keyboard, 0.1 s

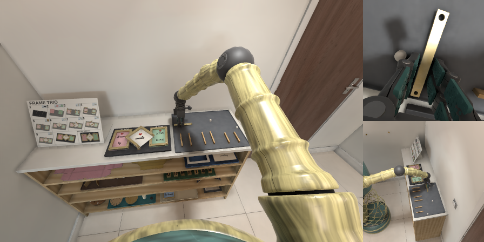R -7 695 786, 0 100 -1, 12 -1 -99, 25. Base. Head -9 40. Camera 721, 0 65 76, 100 0 0

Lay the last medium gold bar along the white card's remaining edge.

-
